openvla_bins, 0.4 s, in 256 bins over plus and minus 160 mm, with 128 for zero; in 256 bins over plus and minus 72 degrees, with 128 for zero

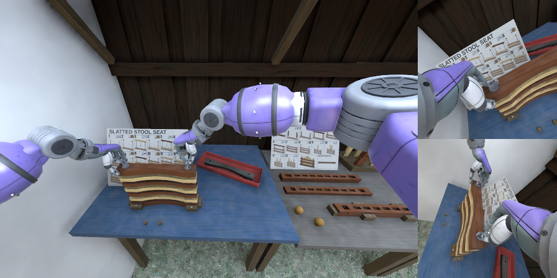R -80 78 509, 0 84 55, -88 -26 39, 0, tips 16 36 122, 17 57 123, 6 44 73, -10 41 65. L -339 111 536, 14 83 54, -4 55 -84, 22, tips 15 -22 124, 15 -72 125, 7 -45 63, -10 -43 55. Base. Head 2 33. Camera 1450, 0 -84 -55

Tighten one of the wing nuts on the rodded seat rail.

127 130 129 128 132 131 20 127 123 130 127 132 130 128 128 129 128 128 129 128 128 128 128 128 128 19 128 128 128 128 128 128 128 128 128 128 128 128 128 128 128 128 128
